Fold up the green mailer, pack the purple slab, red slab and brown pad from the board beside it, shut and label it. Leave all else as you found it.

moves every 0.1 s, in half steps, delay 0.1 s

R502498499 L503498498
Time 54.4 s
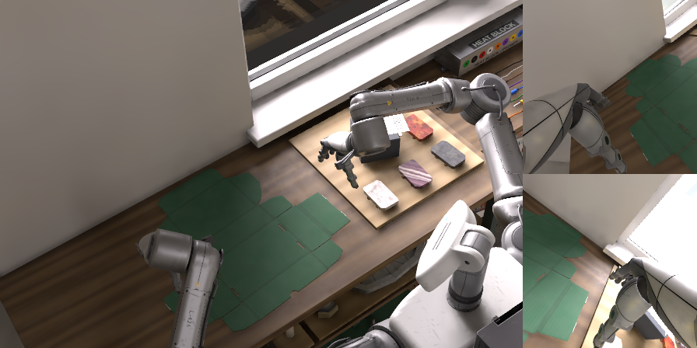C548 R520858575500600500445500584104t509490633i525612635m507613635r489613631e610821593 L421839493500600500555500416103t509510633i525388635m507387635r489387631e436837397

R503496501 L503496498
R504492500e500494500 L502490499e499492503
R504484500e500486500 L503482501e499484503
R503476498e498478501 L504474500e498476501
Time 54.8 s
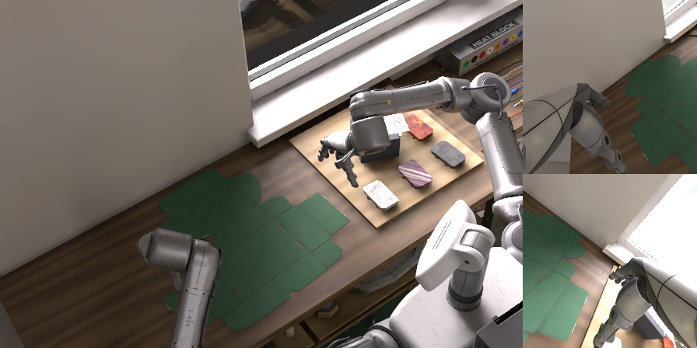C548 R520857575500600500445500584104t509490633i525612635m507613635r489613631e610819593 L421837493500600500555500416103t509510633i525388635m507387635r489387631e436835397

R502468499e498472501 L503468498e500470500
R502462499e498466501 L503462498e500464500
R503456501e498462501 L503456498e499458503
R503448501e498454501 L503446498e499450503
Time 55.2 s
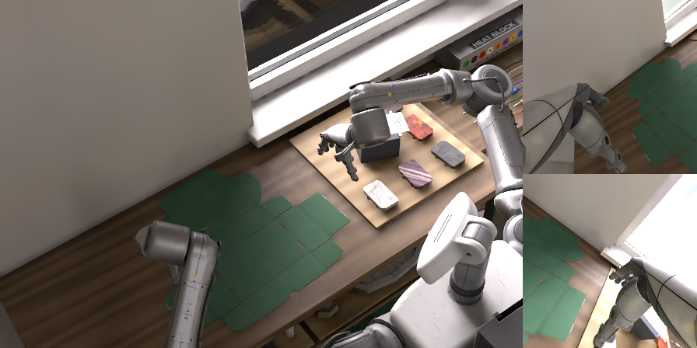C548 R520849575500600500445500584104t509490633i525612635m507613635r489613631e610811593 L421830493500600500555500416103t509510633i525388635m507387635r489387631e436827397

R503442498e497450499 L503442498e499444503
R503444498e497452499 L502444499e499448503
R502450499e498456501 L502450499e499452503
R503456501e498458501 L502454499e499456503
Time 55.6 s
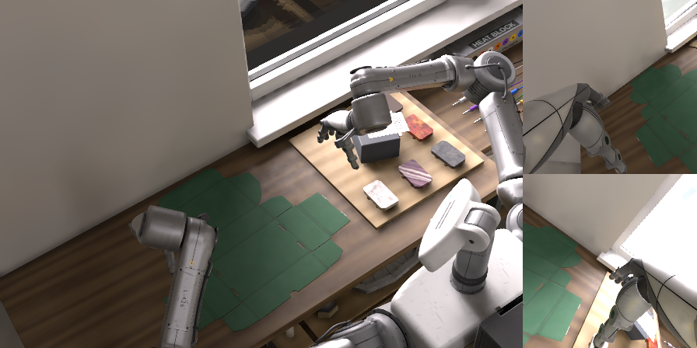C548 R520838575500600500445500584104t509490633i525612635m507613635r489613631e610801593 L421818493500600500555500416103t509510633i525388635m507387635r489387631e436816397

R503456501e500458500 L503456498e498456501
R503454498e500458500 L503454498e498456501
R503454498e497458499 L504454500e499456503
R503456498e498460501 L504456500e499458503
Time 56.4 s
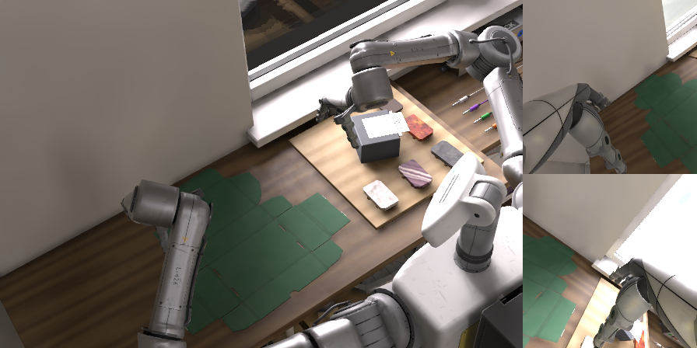C548 R519819575500600500445500584104t509490633i525612635m507613635r489613631e610782593 L421800493500600500555500416103t509510633i525388635m507387635r489387631e436798397

R503454498e498458501 L503454498e499456503
R504452500e498458501 L503452498e499454503
R503452501e498456501 L503452498e499454503
R503450501e498454501 L503450498e499452503
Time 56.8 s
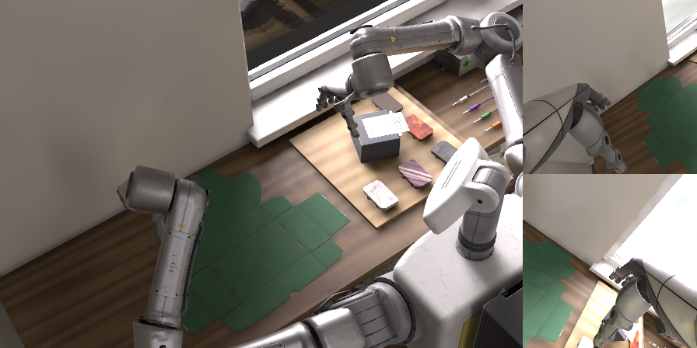C548 R520809575500600500445500584104t509490633i525612635m507613635r489613631e610773593 L421790493500600500555500416103t509510633i525388635m507387635r489387631e436788397

R503452498e498454501 L503452498e499452503
R503452498e498456501 L504452500e499454503
R503452498e498456501 L504452500e499454503
R503454501e498458501 L503454498e499454503
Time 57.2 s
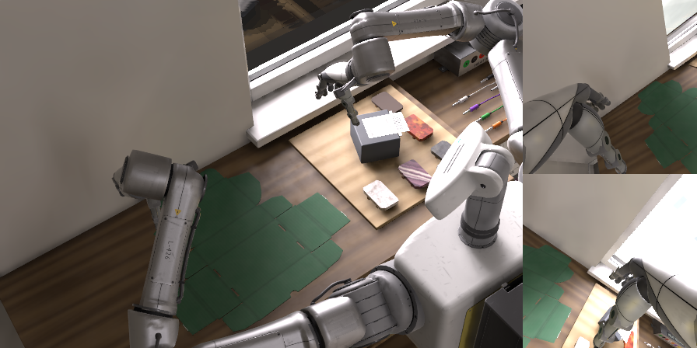C548 R520799575500600500445500584104t509490633i525612635m507613635r489613631e610763593 L421780493500600500555500416103t509510633i525388635m507387635r489387631e436778397

R503456501e498458501 L503456498e498456501
R504454500e498456501 L503454498e499454503
R503450498e498454501 L503448498e499452503
R503450498e498456501 L503450498e499452503
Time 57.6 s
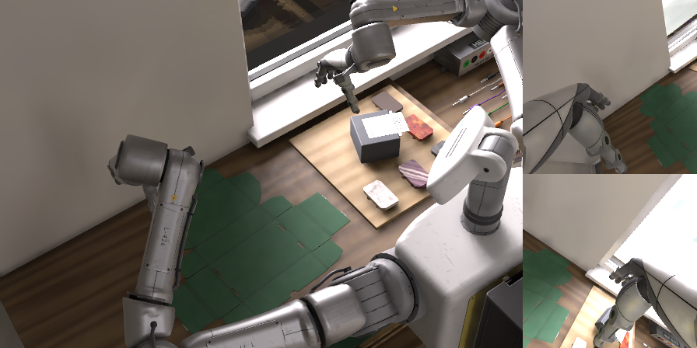C548 R520790575500600500445500584104t509490633i525612635m507613635r489613631e610753593 L421771493500600500555500416103t509510633i525388635m507387635r489387631e436769397

R503452498e498456501 L503452498e499454503
R504454500e498456501 L503454498e499454503
R503452501e498456501 L503452498e499454503
R503456501e498458501 L504454500e499456503
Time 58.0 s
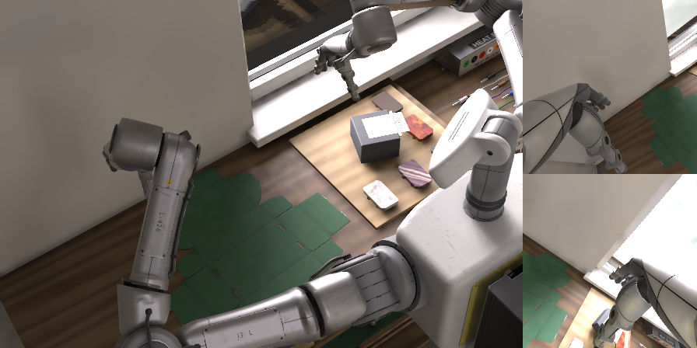C548 R520780575500600500445500584104t509490633i525612635m507613635r489613631e610743593 L421761493500600500555500416103t509510633i525388635m507387635r489387631e436759397

R503462498e498462501 L504460500e498460501
R503468498e498466501 L503468498e498468501
R504476500e498476501 L503476498e498478501
R504484500e498488501 L503484498
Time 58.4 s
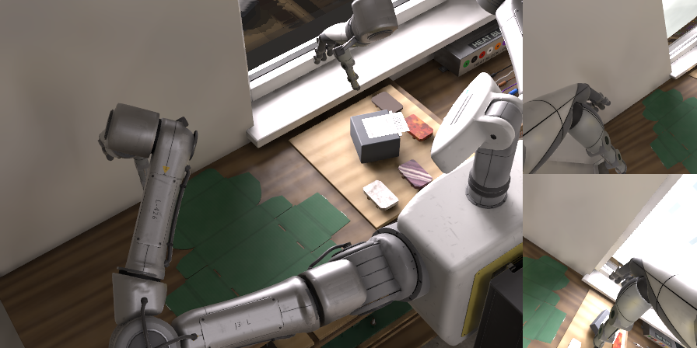C548 R520774575500600500445500584104t509490633i525612635m507613635r489613631e610736593 L421754493500600500555500416103t509510633i525388635m507387635r489387631e436752397

hold
hold
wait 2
L505496497
B500506503
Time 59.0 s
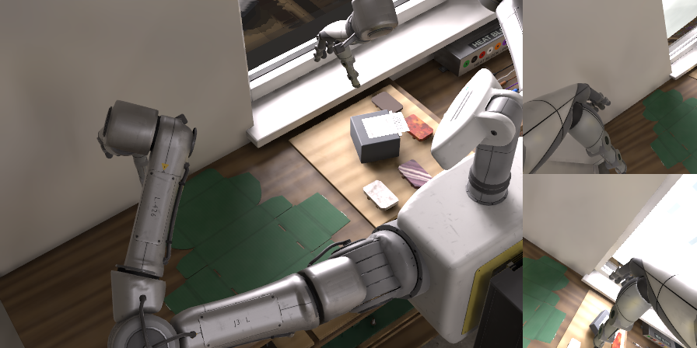C548 R520773575500600500445500584104t509490633i525612635m507613635r489613631e610735593 L421754493500600500555500416103t509510633i525388635m507387635r489387631e436751397

B499518507
B497533512
B496544516
B495551520
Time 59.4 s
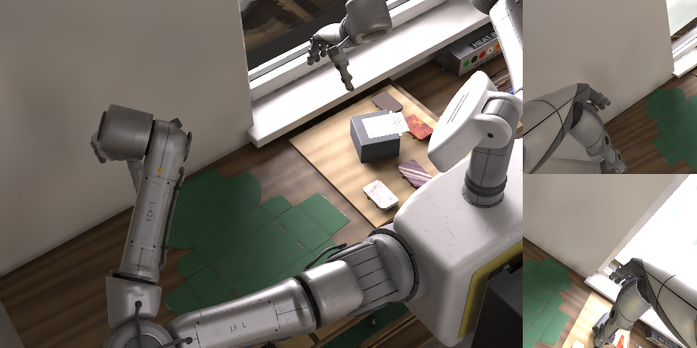C548 R511773569500600499443500582104t509490633i525612635m507613635r489613631e596735586 L414753485500600499557500418103t509510633i525388635m507387635r489387631e428752385

B495553521
B495551520
L511494503 B496544517
B497533513
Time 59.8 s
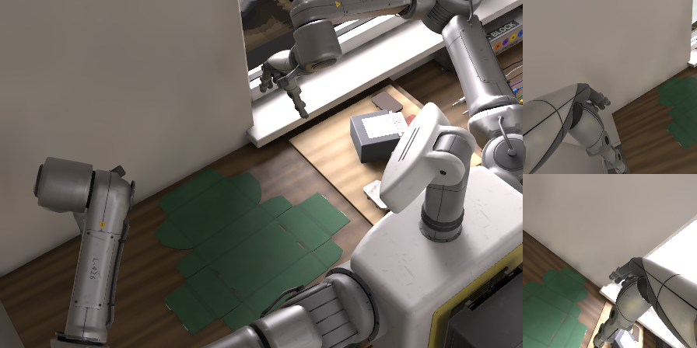C548 R484773548501600500439500579104t509490633i525612635m507613635r489613631e572735573 L393754459501600500561500421103t509510633i525388635m507387635r489387631e416751363

B499520508
hold
hold
hold
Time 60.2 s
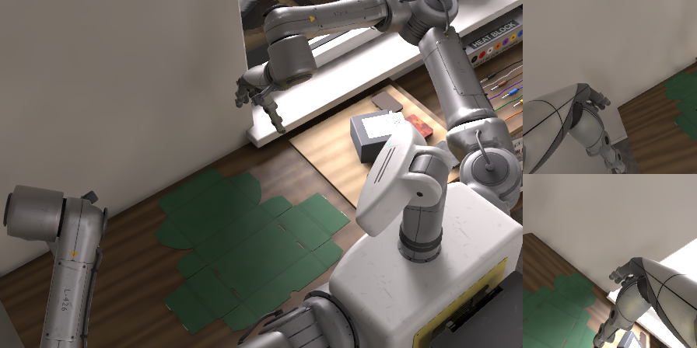C548 R478773543501600500437500578104t509490633i525612635m507613635r489613631e567736570 L388754451501600500563500422103t509510633i525388635m507387635r489387631e413751358

hold
hold
hold
hold
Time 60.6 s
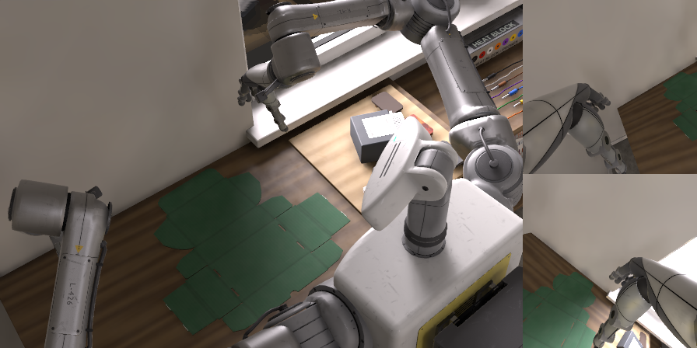C548 R478773543500600500437500578104t509490633i525612635m507613635r489613631e566735570 L388754452500600500563500422103t509510633i525388635m507387635r489387631e413751357

hold
hold
E495501
E475503
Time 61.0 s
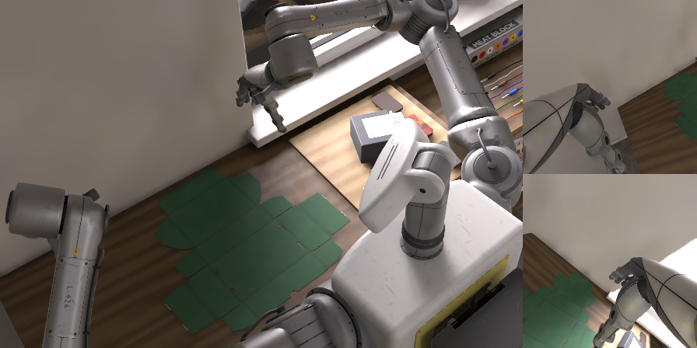C548 R478773543500600500437500578104t509490633i525612635m507613635r489613631e567735570 L388754452500600500563500422103t509510633i525388635m507387635r489387631e413751358

E443506
R501498497 E408509
L503498498 E383512
L504498499 E373514
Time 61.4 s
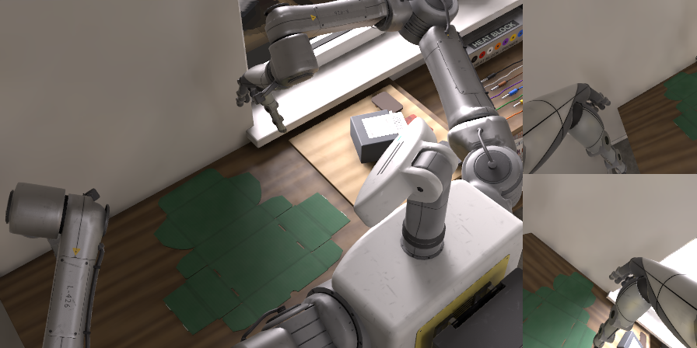C548 R478773543500600500437500578104t509490633i525612635m507613635r489613631e566735570 L388754451500600500563500422103t509510633i525388635m507387635r489387631e413751358

E380513
E404510
E440506
hold
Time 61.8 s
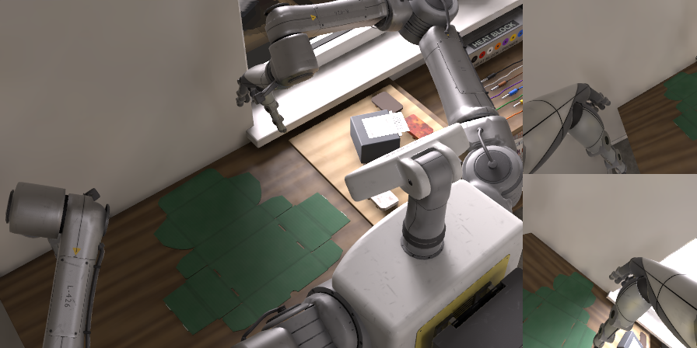C548 R478773543500600500437500578104t509490633i525612635m507613635r489613631e566735570 L388754452500600500563500422103t509510633i525388635m507387635r489387631e413751358

hold
hold
hold
hold
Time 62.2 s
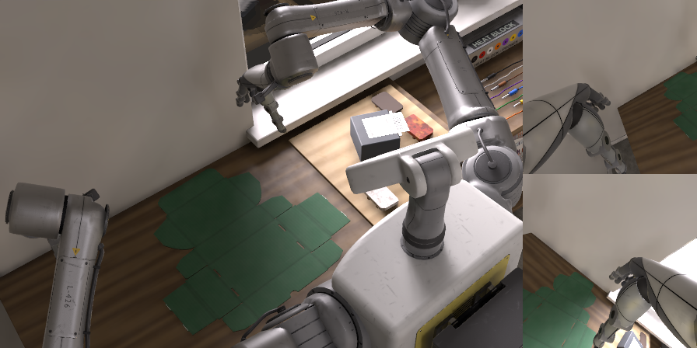C548 R478773543500600500437500578104t509490633i525612635m507613635r489613631e566735570 L388754451500600500563500422103t509510633i525388635m507387635r489387631e413751358

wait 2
Ri499500500m500493500r500499500
Ri496500500m499472494r499479500
Ri493500500m499446474r499445485
Ri493500499m500446451r500437458
Rr501457444
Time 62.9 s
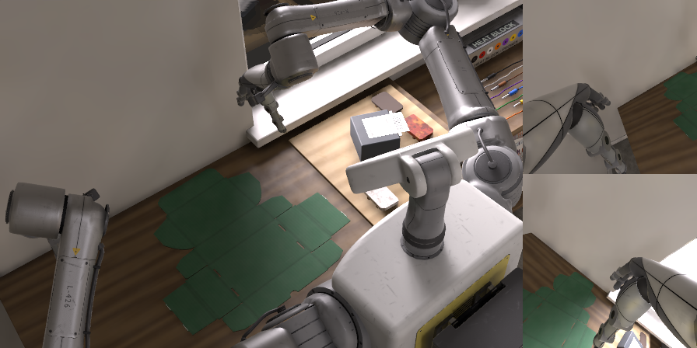C548 R478773543500600500437500578083t509490633i519611635m506567619r487571624e566735570 L388754451500600500563500422103t509510633i525388635m507387635r489387631e413751358

Ri498502499m501490474r502485458
Rm501498491
Rm500499495r501500494
hold
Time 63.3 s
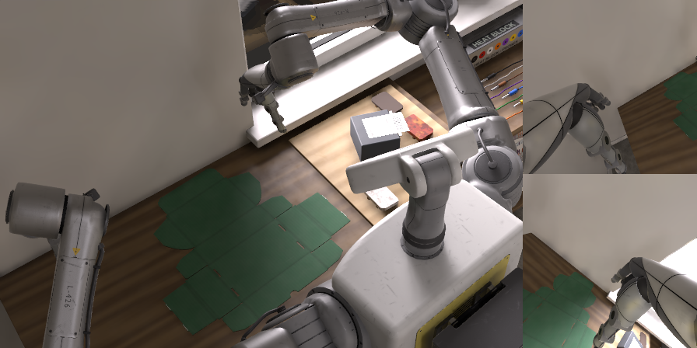C548 R478773543500600500437500578072t509490633i516609635m507547582r489543573e566735570 L388754451500600500563500422103t509510633i525388635m507387635r489387631e413751358

Li499500500m500507500r500502500
Li496500500m499528494r499521500
Li493500500m499554474r499555485
Li493500500m500554451r500562458
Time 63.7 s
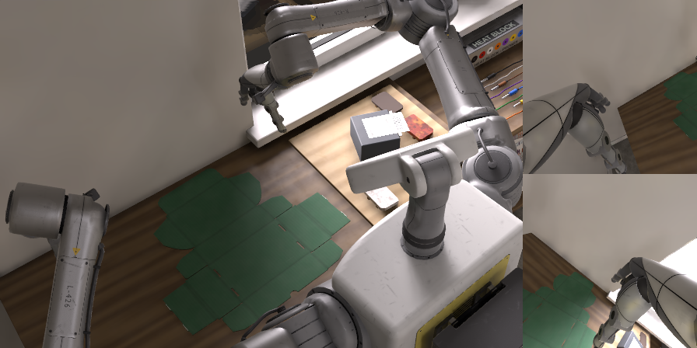C548 R478773543500600500437500578072t509490633i516609635m506547581r490543571e566735570 L388754451500600500563500422090t509510633i521388635m506420627r488414630e413751358

Lr501543444
Lr502515458
Lm501502492
Lm501501494r501500494
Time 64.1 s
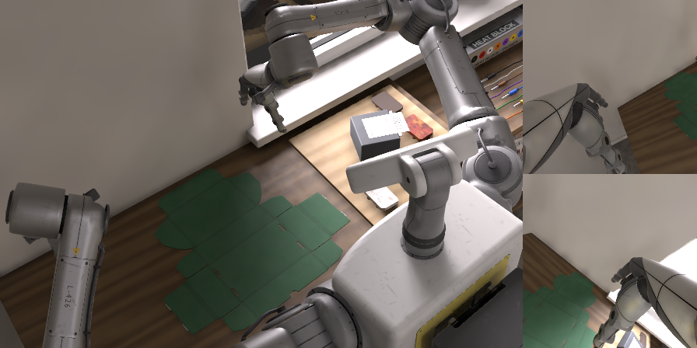C548 R478773543500600500437500578072t509490633i516609635m506547581r490543571e566735570 L388754451500600500563500422073t509510633i517388634m506453585r489457573e413751358

hold
hold
hold
R503500499495500502500
R502500501489498507500
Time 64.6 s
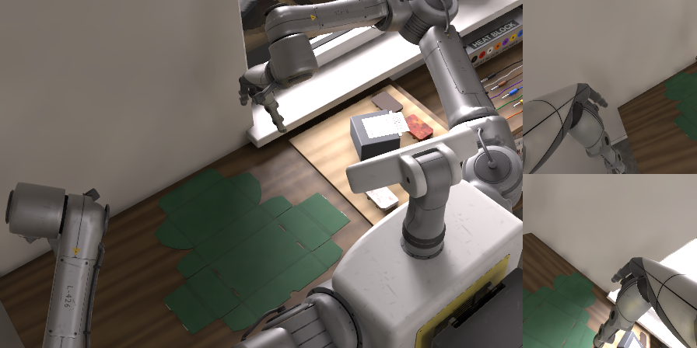C548 R478773543500600500437500578072t509490633i516609635m506547581r490543571e566736570 L388754451500600500563500422073t509510633i517388634m507453581r490457571e413751358

R500502500483498511500e525514509
R500500500480498514500
R497498501474498519500e537516509
R497492503469500523500e547520510
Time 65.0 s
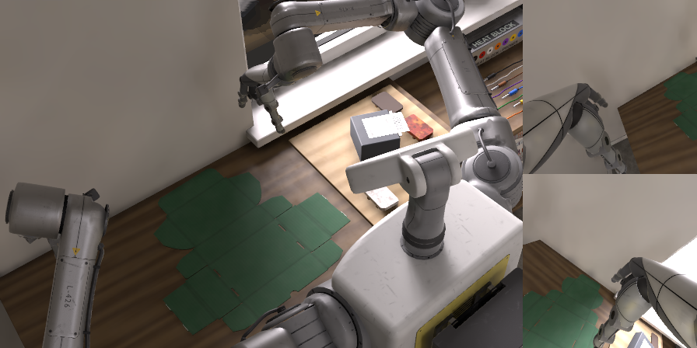C548 R477773542492599487436505576072t509490633i516609635m506547581r490543571e573739572 L388754452500600500563500422073t509510633i517388634m507453580r490457571e413751358

R496486505463500527500e555526511
R497476508458502534500e564528510
R496466511454504539500e569534509
R495456507449506542500e568536507
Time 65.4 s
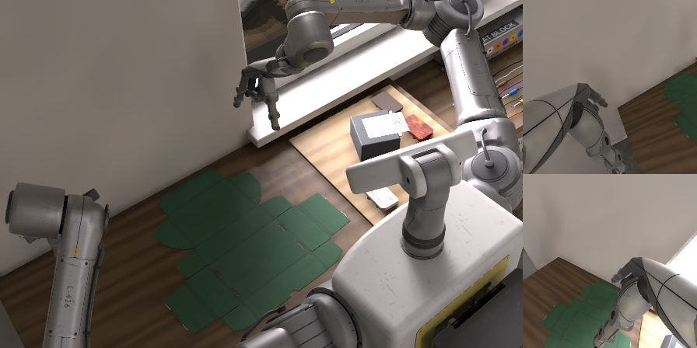C548 R474769542472588462435512575072t509490633i516609635m506547581r490543571e586744574 L388754452500600500563500422073t509510633i517388634m507453580r490457571e413751358

R493450489442504545500e556538503
R485442459431502546500e541542504
R478436424417498543500e520544505
R473432401400494537500e494550506
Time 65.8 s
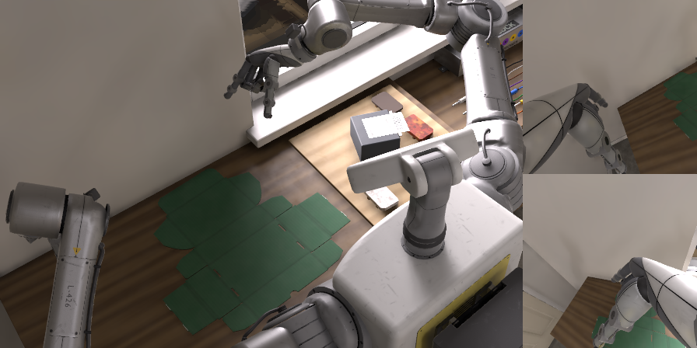C548 R470757536449552431431524568072t509490633i516609635m506547581r490543571e594751575 L388753452500600500563500422073t509510633i517388634m507453580r490457571e413752357

R474424404385496532500e476564507
R476420430375502524500e468574506
R476430472369508515500e467580503
R473450516364514507500e464580500
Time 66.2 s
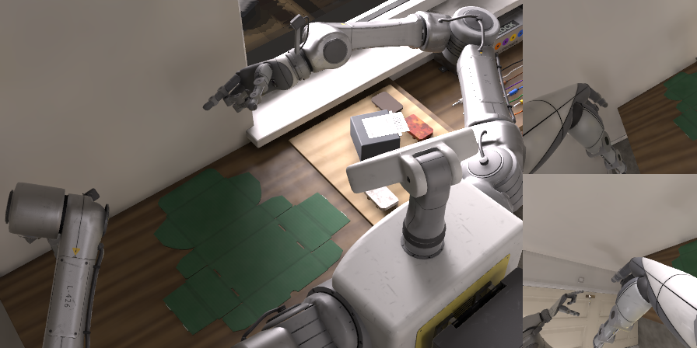C548 R464738519446475420423554536072t509490633i516609635m506547581r490543571e589762576 L388754451500600500563500422073t509510633i517388634m507453580r490457571e413751358

R466482554363522498500
R459530581361530485500e465588492
R447580596359534472500e457580489
R434628591364534458500e448574486
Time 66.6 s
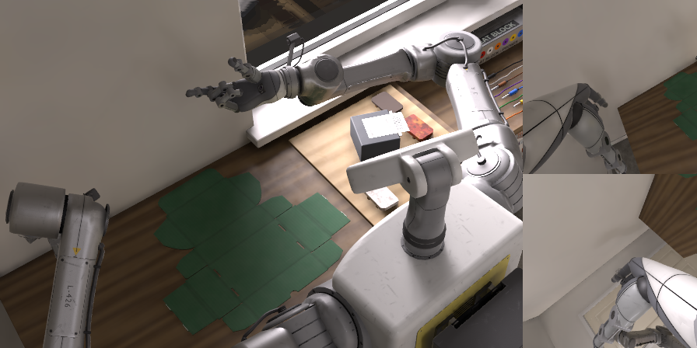C548 R455736535433427484429569486072t509490633i516609635m506547581r490543571e583778575 L388753452500600500563500422073t509510633i517388634m507453580r490457571e413751357

R427662570371530450500e435568481
R427680540377528446500e423554477
R438690508386528443500e423542477
R459696490396528440500e432536476
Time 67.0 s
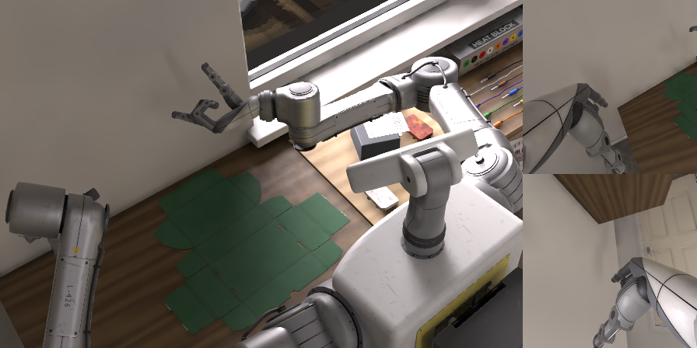C548 R439772551418473551444557440072t509490633i516609635m506547581r490543571e569790570 L388754452500600500563500422073t509510633i517388634m507453580r490457571e413751357

R488696485402530440500e451538476
R520688498405534443500e478544479
R548678515409538447500e506550483
R567664526413540452500e526548486
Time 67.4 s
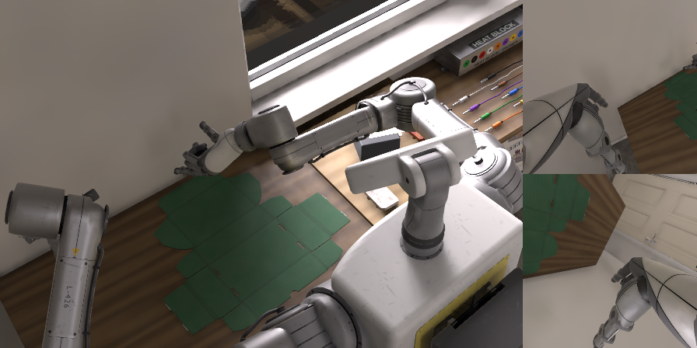C548 R438816550436546561445528421072t509490633i516609635m506547581r490543571e565800566 L388754451500600500563500422073t509510633i517388634m507453580r490457571e413751357

R577648527419542459500e537550485
R580628520426542463500e541548485
R577610510434538466500e539544484
R571590502442534471500
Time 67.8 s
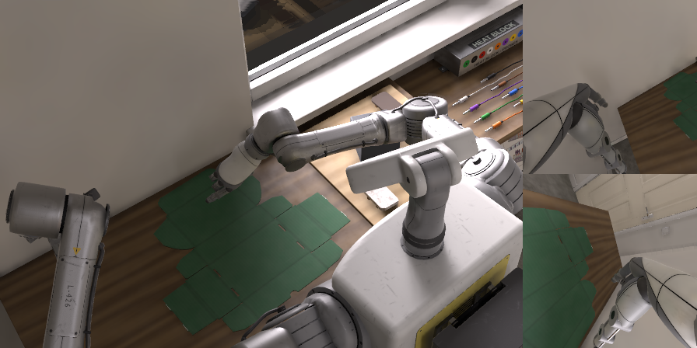C548 R456848554472589535427504432072t509490633i516609635m506547581r490543571e574811563 L388754452500600500563500422073t509510633i517388634m507453580r490457571e413751357

R563572497451528476500
R553554493458524481500
R541540493467518484500
R530526494478512490500
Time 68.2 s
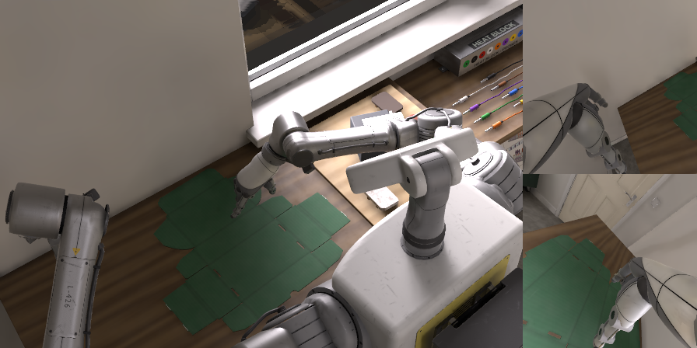C548 R468863552491599506415496448072t509490633i516609635m506547581r490543571e581816561 L388754451500600500563500422073t509510633i517388634m507453580r490457571e413751357

R518514496487508493500
R509504499
hold
hold
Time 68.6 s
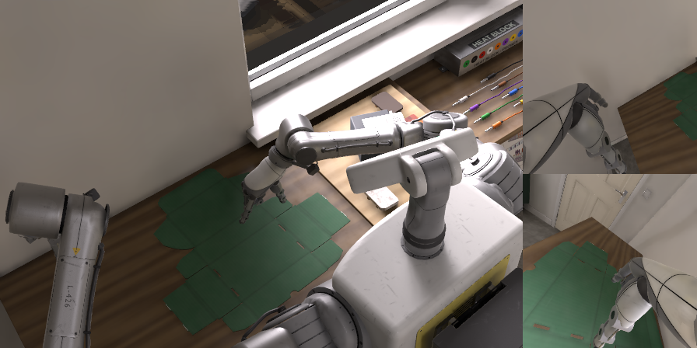C548 R471866551496600498412495452072t509490633i516609635m506547581r490543571e582816560 L388754451500600500563500422073t509510633i517388634m507453580r490457571e413751357

hold
hold
hold
R505496498
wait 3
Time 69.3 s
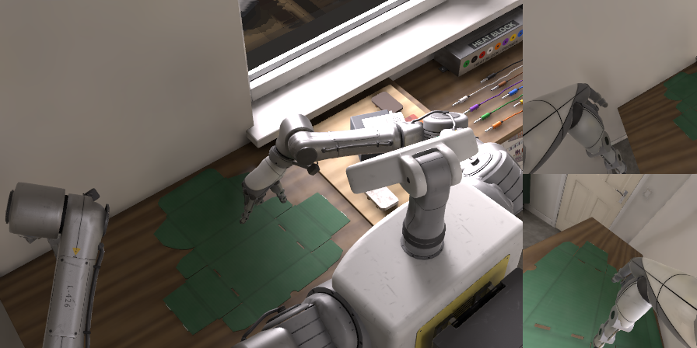C548 R472865551496600498412495452072t509490633i516609635m506547581r490543571e582816560 L388754451500600500563500422073t509510633i517388634m507453580r490457571e413751357

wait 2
L504500499
L499510502
L491528507e492520510
L483552513499500497500e486540514
L476580521497498497500e483560517
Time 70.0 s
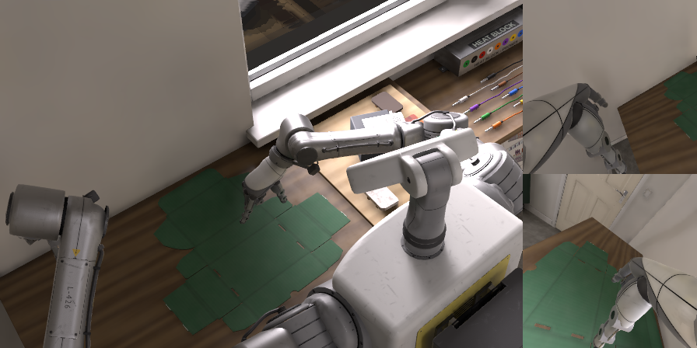C548 R472865551496600498412495452072t509490633i516609635m506547581r490543571e582816560 L386758453501600500563500422073t509510633i517388634m507453580r490457571e412756359

L472606526e484576522
L476630532496500499500e486596527
Re495506496 L483650536496502499500e492610529
L497670539496504499500e502626530
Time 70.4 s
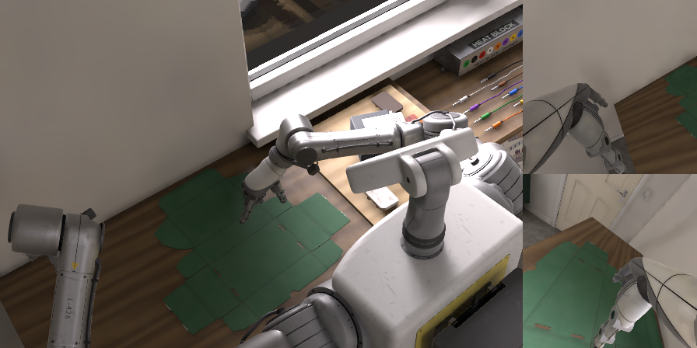C548 R472865551496600498412495452072t509490633i516609635m506547581r490543571e582816560 L380782459503600497563496423073t509510633i517388634m507453580r490457571e409774363

L515688541496506499500e514642532
L537694545496506499500e527646533
L564700548498508499500e544654532
L589694548500512500500e563656531
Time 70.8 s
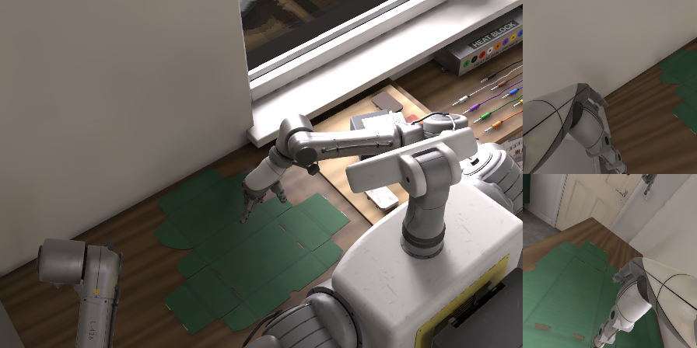C548 R472865551496600498412495452072t509490633i516609635m506547581r490543571e582817560 L384821468505600494560492420073t509510633i517388634m507453580r490457571e414804369

L614682549502514501500e583654529
L637666550506514500500e600646529
L654642550511514500500e613634527
L663614549513512500500e624620527
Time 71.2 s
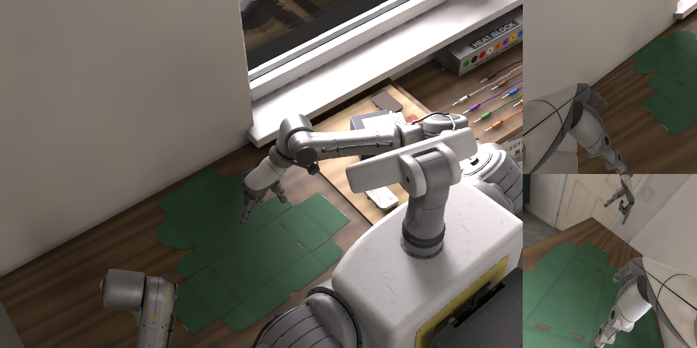C548 R472865551496600498412495452072t509490633i516609635m506547581r490543571e582817560 L409859478505600496552494415073t509510633i517388634m507453580r490457571e435834375

L667584550515512501500e628604528
L663556549516510502500e630586529
L654530546519508500500e627570526
L640510541519508500500e618554525
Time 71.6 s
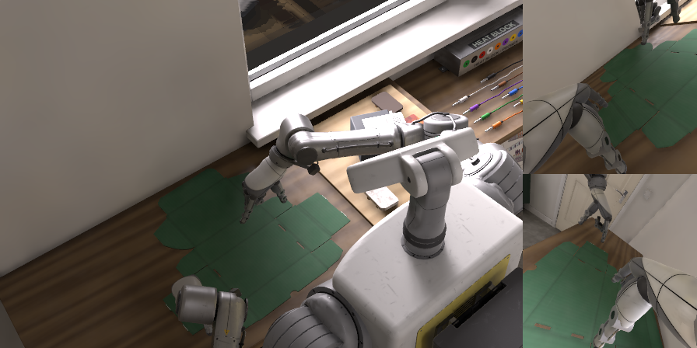C548 R472865551496600498412495452072t509490633i516609635m506547581r490543571e582817560 L443875489505600507545504411073t509510633i517388634m507453580r490457571e462853380

L623494537519506500500e608540523
L603484532516502502500e594528522
L584478525515502501500e580518520
L565478521513502500500e562512516
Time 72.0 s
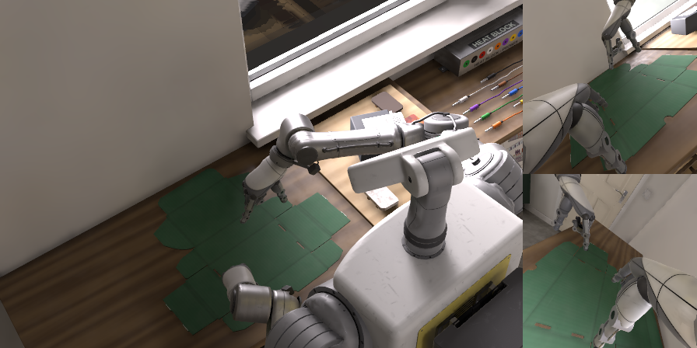C548 R472865551496600498412495452072t509490633i516609635m506547581r490543571e582817560 L467873498504598519542516411073t509510633i517388634m507453580r490457571e483860384

L544482513509500499500
L523490506504500499500
L508496501
hold
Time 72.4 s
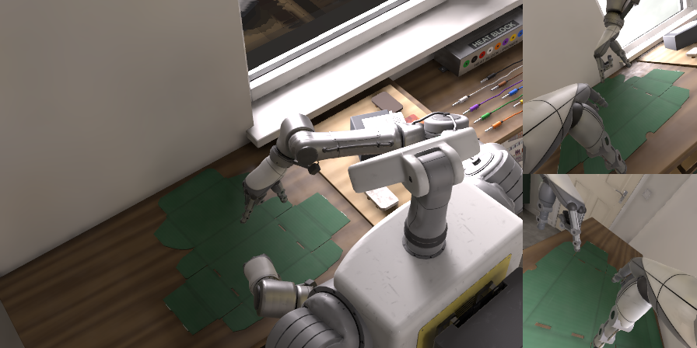C548 R472865551495600498412495452072t509490633i516609635m506547581r490543571e582817560 L475870501504597524542520411073t509510633i517388634m507453580r490457571e489861386

hold
R501498498
hold
L501498496
hold
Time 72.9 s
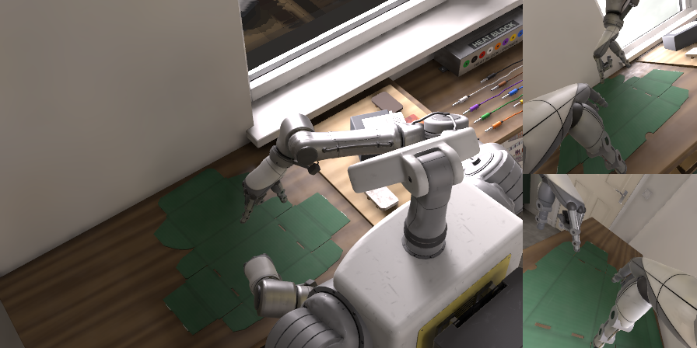C548 R472865551495600498412495452072t509490633i516609635m506547581r490543571e582817560 L475870500504597524542520411073t509510633i517388634m507453580r490457571e489861385

L501498496
hold
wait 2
R501542498498500499500 L499542497t501496501i500507502
R500580500 L499578497t501493501i500511502
